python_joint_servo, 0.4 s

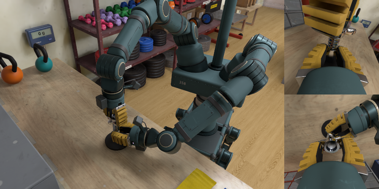R joints -9 52 -11 60 -12 69 25, 696 -175 125, 0 0 -100, 32 95 0, 47. L joints 0 78 19 60 59 48 54, 694 -169 53, 11 -98 -18, -99 -11 0, 21. Torso joints 93. Camera 1149 197 647, -70 -41 -59, -51 86 1
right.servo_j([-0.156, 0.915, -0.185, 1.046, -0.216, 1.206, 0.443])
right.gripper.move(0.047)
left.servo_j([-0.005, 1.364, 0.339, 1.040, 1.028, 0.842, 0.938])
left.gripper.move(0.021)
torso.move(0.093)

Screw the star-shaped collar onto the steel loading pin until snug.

right.servo_j([-0.248, 0.932, -0.376, 1.058, -0.055, 1.187, 1.259])
right.gripper.move(0.038)
left.servo_j([-0.004, 1.361, 0.340, 1.043, 1.032, 0.840, 0.938])
left.gripper.move(0.007)
